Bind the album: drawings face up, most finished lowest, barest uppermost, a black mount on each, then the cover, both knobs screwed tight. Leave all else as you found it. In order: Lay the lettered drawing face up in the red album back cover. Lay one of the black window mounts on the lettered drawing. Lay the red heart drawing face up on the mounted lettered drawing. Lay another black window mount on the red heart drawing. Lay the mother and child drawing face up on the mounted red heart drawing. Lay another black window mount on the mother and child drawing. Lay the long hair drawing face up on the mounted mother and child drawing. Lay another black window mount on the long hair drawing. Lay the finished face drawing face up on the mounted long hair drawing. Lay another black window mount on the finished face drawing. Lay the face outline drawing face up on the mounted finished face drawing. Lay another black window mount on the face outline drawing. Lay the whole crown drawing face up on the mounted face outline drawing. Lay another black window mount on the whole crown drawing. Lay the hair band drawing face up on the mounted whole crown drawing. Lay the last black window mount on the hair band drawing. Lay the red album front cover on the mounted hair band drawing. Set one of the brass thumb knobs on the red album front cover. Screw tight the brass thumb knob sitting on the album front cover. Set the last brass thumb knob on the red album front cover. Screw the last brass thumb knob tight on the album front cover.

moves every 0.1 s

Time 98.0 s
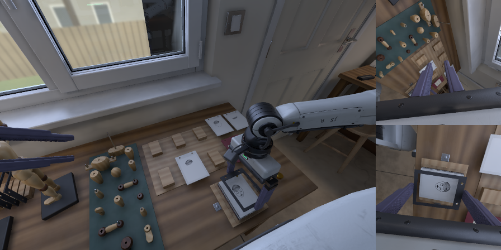C544 R545625304505599488460513591123e614540303 L441565298526576559486442580029e371530207

hold
hold
R500501500
R500503499
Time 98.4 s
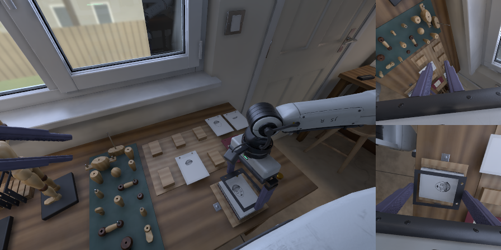C544 R545625304505599488460513591123e614540303 L440565298524577559485443580029e371530207

R500507500
R500509501
R500507500
hold
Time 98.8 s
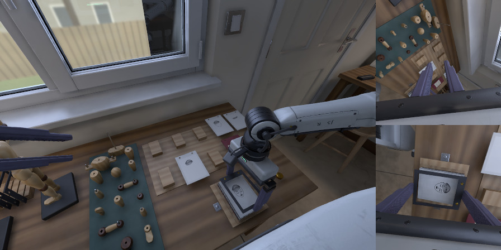C544 R545628304505599488459513590123e613541303 L440565298524577559485442580029e371530207

R500502499
R501503499
hold
hold
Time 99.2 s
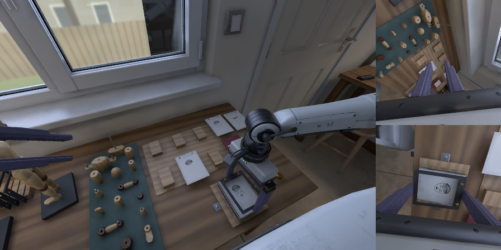C544 R545629304505599488459513590123e614541303 L440565298524577559485442580029e371530207

hold
R500507500504500501500
R500512500508500503500
R500512500508500504500
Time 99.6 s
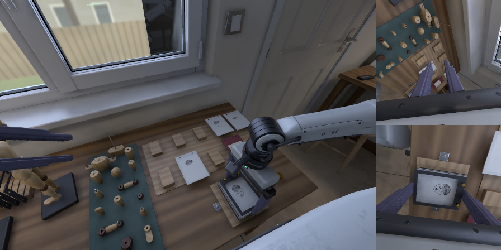C544 R545632304502600496459505591123e615542302 L440565298525577559485442580029e371530207

R500510500506500503510
hold
hold
R499500500500500500500
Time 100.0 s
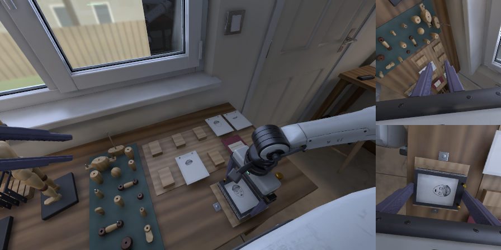C544 R545634304500600500459500591127e616543300 L440565298525577559485443580029e371530207

hold
hold
R500499500 L499500500500500500484
R500492502 L494502500499497499500
R500485506 L488500500498493498500
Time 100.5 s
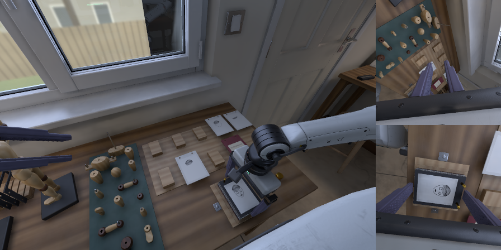C544 R545634304500600500459500591128e616542300 L440565298524577559485443580029e371530206

R499480521 L479482500496487496500
R498480537 L471460500494482495500
R497487549 L461450498493479494500e503481499
R496496555e486494515 L454452496492477494500e503481498
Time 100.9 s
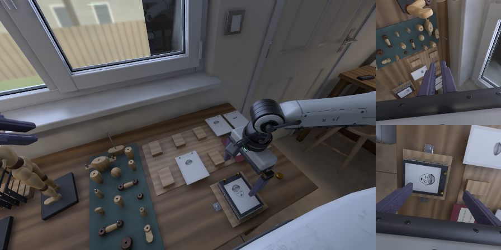C544 R544625319500600500459500591128e615540302 L427551298515580558460451578013e371525205

R496500558 L449465494492475493500e503486497
R496501559 L447481493491474493500e501493495
R496501558 L445494491491473493500e500498493
R496501558 L444502489491473493500
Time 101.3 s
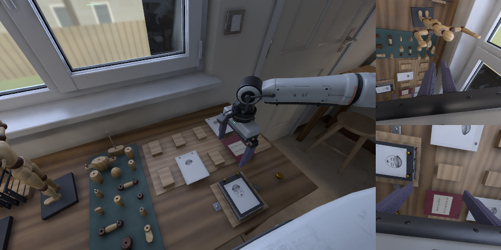C544 R542625344500600499459501591128e606538310 L404541294503586551428467561013e372521203

R496501558 L443511486491473494500
R497501558 L443520485492473494500
R497501558 L445527485492473494500
R496502556 L447533486491473493500
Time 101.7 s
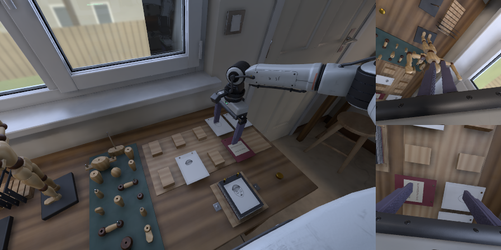C544 R540626369500600499459501591128e592540319 L379549288495592539406482530013e371525198

R497504549 L452540489491473493500
R498506541 L457546492492473494500
R499511527 L464551498492474495500e499507505
R499514515 L471555504493475495500e499505513
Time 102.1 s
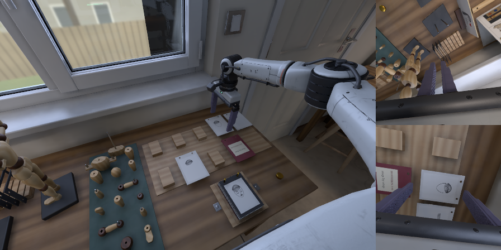C544 R539628387500600499459501591128e576544324 L360568284492597523401494491013e371529198

R501512507 L480559512494478495500e499509520
R501507503 L486563517494481496500e500511526
L493563519495483496500e501512529
L497559519497486497500e502514528
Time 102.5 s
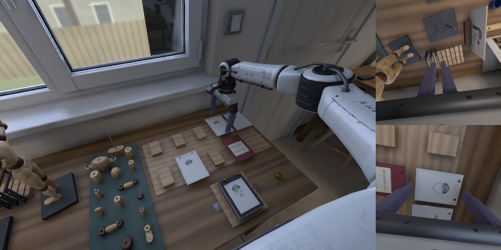C544 R539632388500600500459500591128e573546324 L353595290494599511408499462013e371533209

L500549516498491498500e503513521
L502537512499495499500e502510515
L502521506500497500500
L501508502
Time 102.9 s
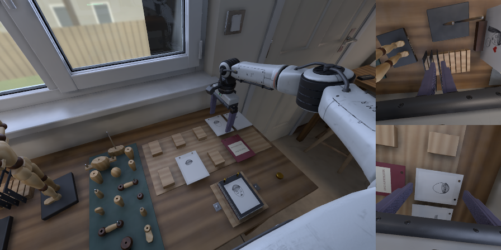C544 R539631388500600500459500591128e573546324 L353612295495600508412500452013e372538216

L501502501
hold
hold
hold
R500507499 L500505500500501500500
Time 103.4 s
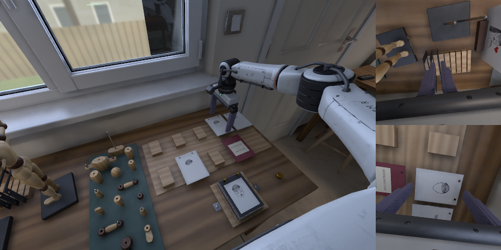C544 R539631388500600500459500591128e573546324 L353612295495600508412500452013e372538216

R499514498 L500511499
R500514499 L500517499
R500509500 L500519500
R500505500 L500515500
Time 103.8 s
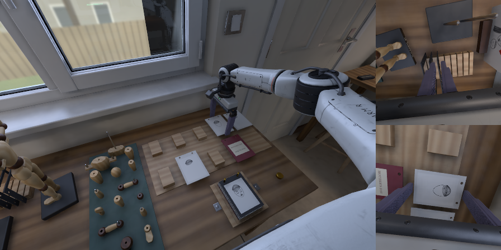C544 R539636388500600500459500591128e572549324 L353619295495600508412500453013e372540217

R499502500500500500492 L500508500501500500486
L500503500
hold
L500500500
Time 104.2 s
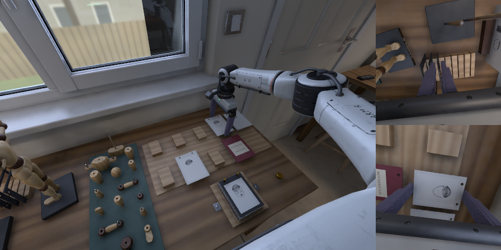C544 R539637388500600500459500591123e572549324 L353621295495599509412500453013e372541216

hold
hold
R500499500500500500496 L500499500
R500492500 L500494500
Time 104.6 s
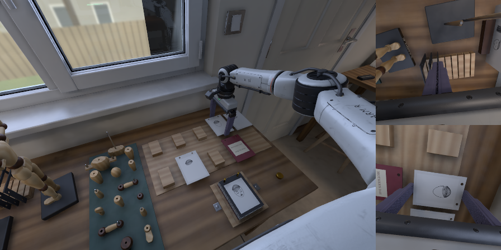C544 R539637388500600500459500591123e572549324 L353621295495599509412500453002e372541216

R501483498 L500485500
R501473487 L500467500
R502468474499500500500 L500450500
R504477458498500499500e539480488 L501440500500501500500e501479498
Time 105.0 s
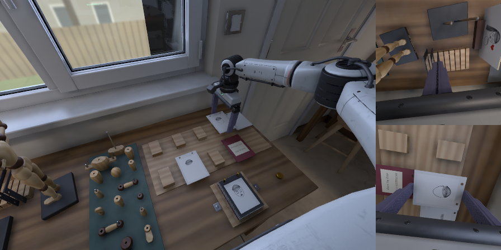C544 R539625380500600500459500591123e581542322 L353604295495599510412500453001e371537215

R504490446496500499500e539486486 L501437499e501477500
R504498440496500499500e536493484 L502437497500504501500
R504499439496500499500e532495484 L505438496502508502500
R504499438496500499500 L508436495503510503500
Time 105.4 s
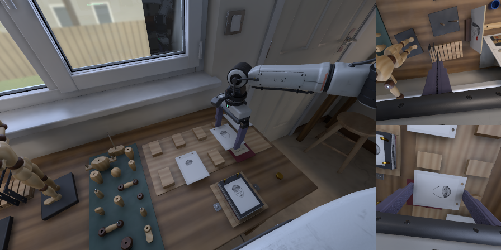C544 R541624355502600496459504591123e597538316 L355576294494599512408499461001e372528214

R504499438496500499500 L511433494503510503500
R504499440496500499500 L515432495503512504500
R505499440496500499500 L519434495504515505500
R505499439496500499500 L524438495505517505500e505478497
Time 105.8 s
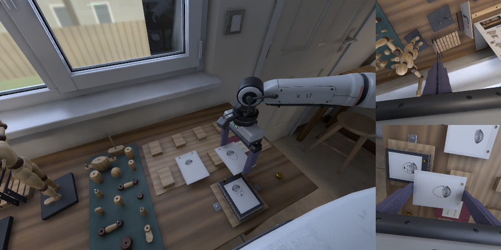C544 R543623328503600492459508591123e608538308 L362547292491598520402495480001e373519213

R504499441497500499500 L528443495506519505500
R503499448497500499500 L535450496507522506500
R503500456497500499500 L541458497508524507500e504485492
R502503470497500499500 L546470498508526508500e503487488
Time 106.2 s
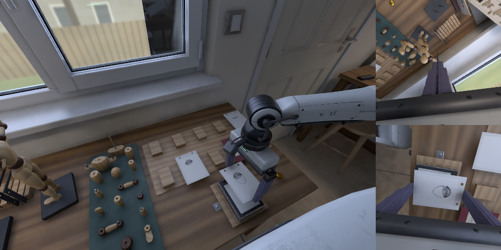C544 R545622307505599489459512590123e614539303 L378526290490593534402484513001e375511210

R501506483 L550481498508528507500e501494489
R500506493 L552492500508529507500e499501491
R500504497 L552500501508529507500e498505493
L554509502508529507500e496509493
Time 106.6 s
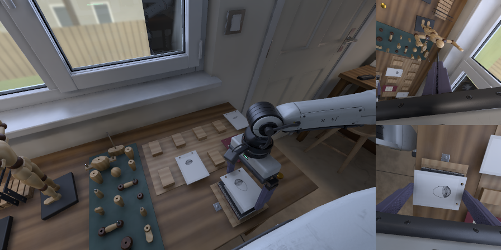C544 R545624304505599488459513590123e614539303 L401523290496587548419469550001e375510206

L554518504508529507500e495511494
L553528505508529507500e494517497
L551536507508529506500
L547545509508528506500
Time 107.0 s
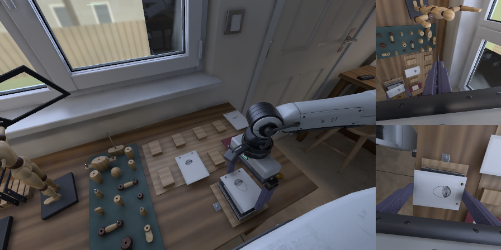C544 R545624304505599488459513590123e614540303 L424536292509581558451454574001e373517205

L543553511507526506500
L536557512506523505500
L529556512505520504500e496520502
L520543509504515502500
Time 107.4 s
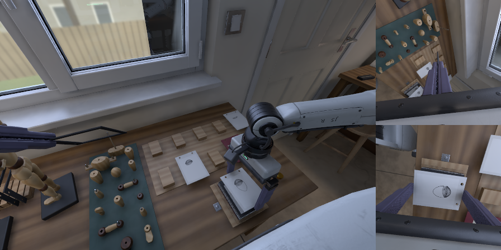C544 R545625304505599488459513590123e614540303 L438560297522578559481444581001e371526206

L511528506503509501500
L504514503
L501505501
L500501500500500500500
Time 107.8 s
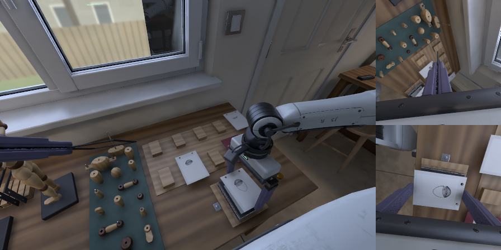C544 R545625304505599488459513590123e614540303 L440565298525577559485443580001e371529206

L500500500
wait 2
R500502500
R500504500
R500507501
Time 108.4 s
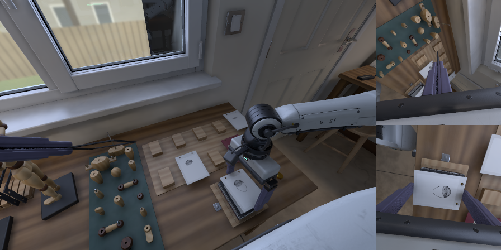C544 R545626304505599488459513590123e614540303 L440565298525577559485443581001e371529206

R500509501
R500507500
R500503500
R500502499
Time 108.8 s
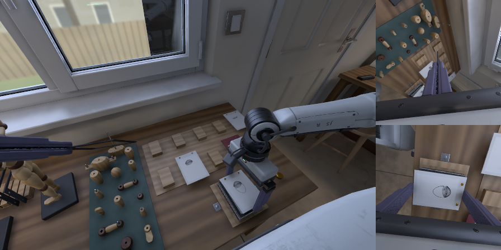C544 R545628304505599488459513590123e613541304 L440565298525577559485443580001e371529206

R500503499
hold
hold
hold
R501506500504500501500
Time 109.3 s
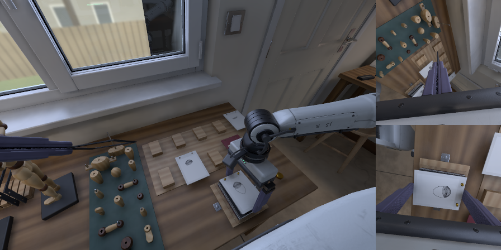C544 R545629304505599488459513590123e613541304 L440565298525577559485443581001e371529206

R501511500508500503500
R500511500508500504500
R500508501506500503510
R500505501
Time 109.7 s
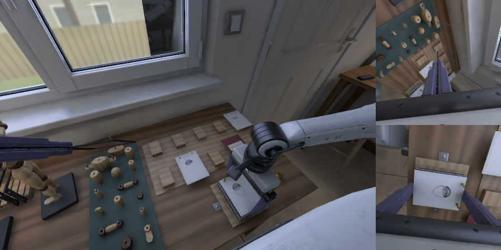C544 R545633304500600499459501591123e616543301 L440565298525577559485443581001e371529206

R500501500501500500500
R500500500
hold
hold
R500499500 L501501500
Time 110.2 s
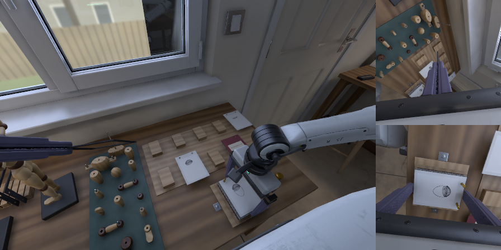C544 R545634304500600500459500591128e616543301 L440565298525577559485443581001e371529206

R499492500500500501500 L505503501501503500500
R496482500499500503500 L513507503502507501500
R488464502495498508500 L528514506504514502500
R479448503492496513500 L541520508507521502500
